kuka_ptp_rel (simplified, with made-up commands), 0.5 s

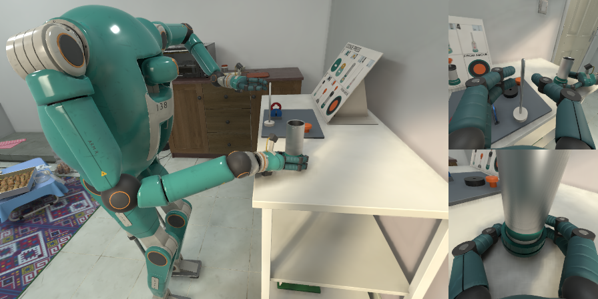R joints 23 10 -21 91 49 -29 46, 544 11 796, 68 67 -28, 72 -68 12, 67, tips 0 -43 145, 12 41 146, -12 42 146. L joints 2 94 -36 124 88 38 71, 432 318 954, 87 -48 -6, -48 -88 0, 26, tips 0 22 145, 12 -21 146, -12 -21 147. Torso joints 469. Base. Camera 459 -687 1205, -18 86 -47, 98 16 -7

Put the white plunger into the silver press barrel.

R: PTP_REL {A1 -0.04, A2 0.00, A3 0.00, A4 0.06, A5 -0.03, A6 -0.01, A7 0.01}
R: GRIP(64.3)
L: PTP_REL {A1 5.76, A2 -6.04, A3 0.26, A4 -2.28, A5 3.70, A6 -6.98, A7 -4.63}
L: GRIP(14.4)
L: SET_thumb({thumb_x 0.0, thumb_y -5.4, thumb_z -1.8})
L: SET_index({index_x 0.0, index_y 4.5, index_z -1.5})
L: SET_middle({middle_x 0.0, middle_y 4.2, middle_z -1.8})
